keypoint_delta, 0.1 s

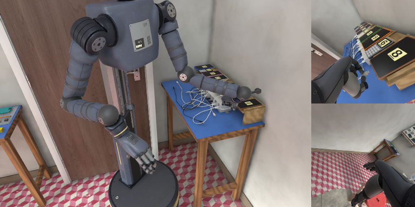R -88 611 548, 0 100 0, 88 0 -48, 96, tips 15 -12 123, 21 106 124, 4 106 125, -13 107 122, -28 104 102. L 407 726 1030, 4 99 13, 26 11 -96, 0, tips 18 -36 106, 18 -57 108, 7 -45 63, -10 -43 56, -22 -42 51. Base. Camera 830, -3 54 84, 100 5 0

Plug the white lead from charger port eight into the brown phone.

R500500500t500500500i500500500m500500500r500500500l500500500 L503501498502499507502498507t501485492i504517489m500500500r500500500l500500500
